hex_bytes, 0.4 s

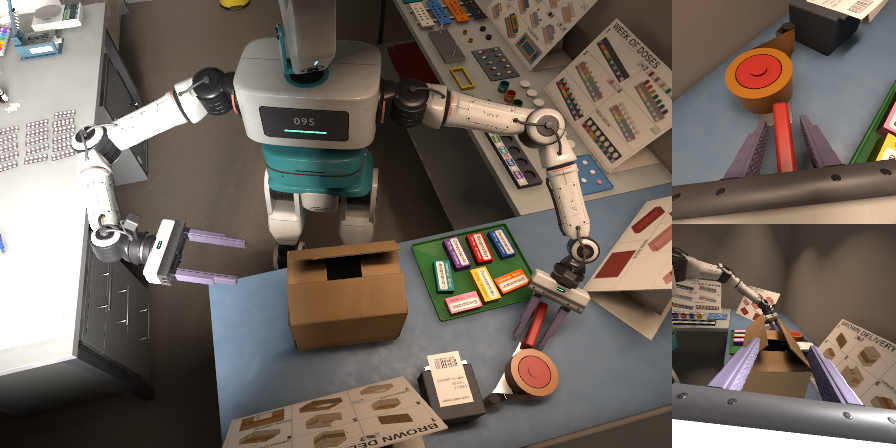R -219 780 411, 99 14 -9, -9 0 -100, 76. L 475 1065 337, -37 71 -60, -85 -1 52, 50. Base. Camera 1086, -1 84 54, 100 1 0

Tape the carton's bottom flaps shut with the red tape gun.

80080080080080080068C8107F48138049E98059C4800800800
